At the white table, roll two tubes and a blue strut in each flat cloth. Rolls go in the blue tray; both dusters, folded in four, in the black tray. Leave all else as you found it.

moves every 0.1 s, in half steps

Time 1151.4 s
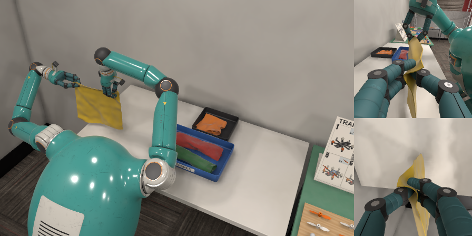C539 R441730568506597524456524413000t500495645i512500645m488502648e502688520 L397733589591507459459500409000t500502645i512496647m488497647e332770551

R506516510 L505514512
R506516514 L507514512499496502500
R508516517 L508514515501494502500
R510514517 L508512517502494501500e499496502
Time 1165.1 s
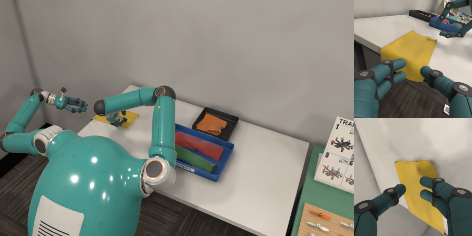C539 R448773579526574562457567439022t500480646i512519647m488519647e500703528 L394781604595529495501480402022t500520645i512481647m488481647e325778534

R504492495504512516500 L493500502467492499500
R503494497504512514500 L493502502466492501500
R505494497502512513500e509494496 L493502502466492501500
R505494497502512515500 L493502502467490499500
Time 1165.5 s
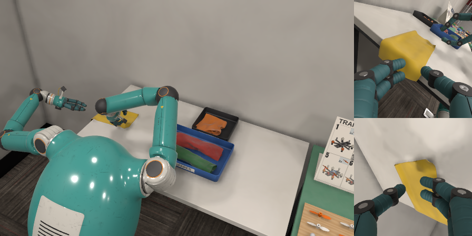C539 R448772578523575562444563445022t500480646i512519647m488519647e503702527 L393781604596528494507457410023t500521645i512480647m488480647e324775535

R504492495504512516500 L493500502467490499500
R502494494504512516500 L493500502467492499500
R503494497502512513500 L493500502467492499500
R503496497502512513500 L493502502466492501500
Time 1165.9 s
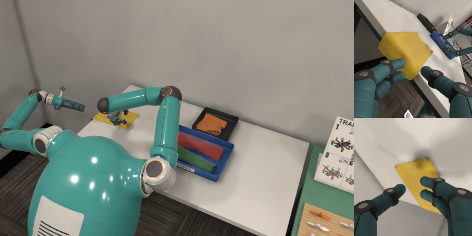C539 R449770577521576562433557452022t500480646i512519647m488519647e506702527 L391781605596526494512436424023t500521645i512480647m488480647e322773535

R504496495502512513500 L496500501466492501500
R504496495504512514500 L496500501467492499500t500504500i500496500m500496500
R503496497504512516500 L496502501467492499500t500505500i500495500m500495500
R503498497502512515500t500499500i500501500m500501500 L496502501466492501500
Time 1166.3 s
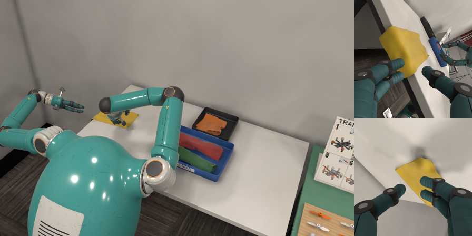C539 R450769576518576562423550460022t500480646i512519647m488519647e509703527 L390782605597524493516419444029t500524645i512478647m488477647e321770535

R503500497502512515500 L498502501466492501500
R504500495502512513500 L498502501466492501500
R503498497502512513500 L496502501466494501500
R503498497502512515500 L496502501465494500500
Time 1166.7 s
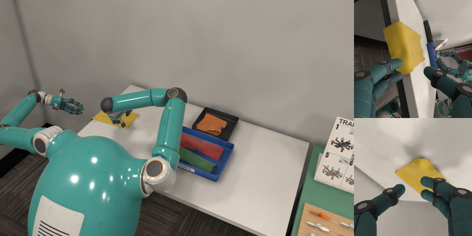C539 R450769576516577562415543468024t500479646i512520647m488520647e512704527 L390782605597523492520408467033t500526645i512475647m488475647e321767536

R503500497502512515500 L496504501466494501500
R503500497502512515500 L498504501466494501500
R503500497502512513500 L498502501466494501500
R504500495502512513500 L498504501466494501500
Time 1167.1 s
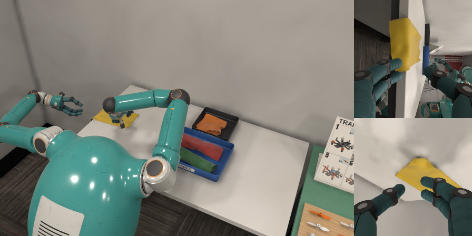C539 R451769575513577562409533477024t500479646i512520647m488520647e515705526 L389783605597522491521403492033t500526645i512475647m488475647e320765537

R504500495502512515500 L496504501466494501500
R503500497502512515500 L498504499466494501500
R503500497502512515500e513502498 L498504499466494501500
R503500497502512513500 L498506501466494501500
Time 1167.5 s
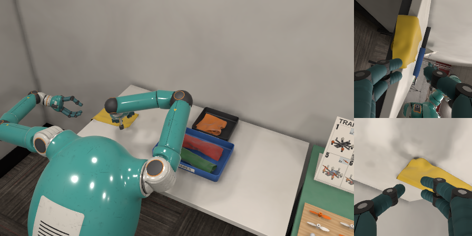C539 R451769574510578562404523486024t500479646i512520647m488520647e518707526 L388784605597520490522404518033t500526645i512475647m488475647e320763538

R503500497502512513500 L498504501466494501500
R503502497502512515500 L498504499466494503500
R503500497502512515500 L498504499466494503500
R503500497502512515500 L498506499466494501500
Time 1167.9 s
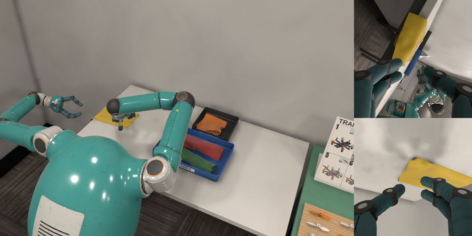C539 R452769573507578563401514494024t500479646i512520647m488520647e520708526 L388784605598519490522411539033t500526645i512475647m488475647e320761539

R503500497502510515500 L500504500466494501500
R503500497502510515500 L500504500466494501500t500504500i500496500m500496500
R503500497502512515500 L500504500466494501500t500506500i500494500m500494500
R502500499502512513500t500499500i500501500m500501500 L500506500466494503500t500506500
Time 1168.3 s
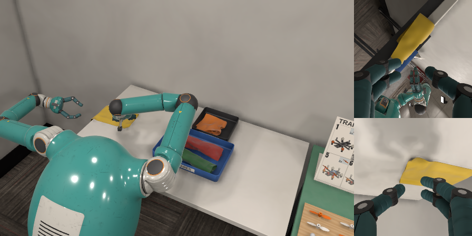C539 R453769572504577563400502504024t500479646i512520647m488520647e523710526 L388785605598517489520426564039t500529645i512473647m488472647e320759539

R502500499502512513500 L500504500466496503500
R502500499500512515500 L500504500466496503500
R502502499500512515500 L500504500466496503500
R502502499500512515500 L500506500466496503500
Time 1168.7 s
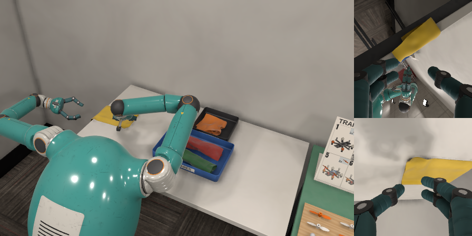C539 R453769572501577564401491513026t500478646i512521647m488521647e525712525 L388786605598516488519445581046t500532645i512470647m488469647e320757541

R502502499500512515500 L500506500466496501500
R502502499498512514500 L501506498466496501500
R503502497498512514500e511504497 L500504500466496503500
R503502497500512515500 L500504500466496503500
